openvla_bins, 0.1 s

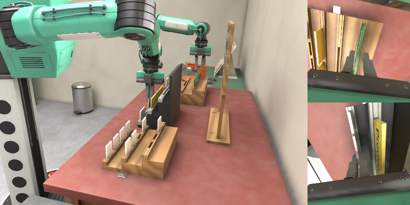R -18 -14 1030, -5 97 24, 96 11 -24, 4. L 253 -191 1322, -2 94 35, 96 11 -25, 20. Base. Camera 1223, 2 -94 -35

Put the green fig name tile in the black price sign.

128 129 129 128 128 128 0 128 131 129 128 128 128 46 128 128 128
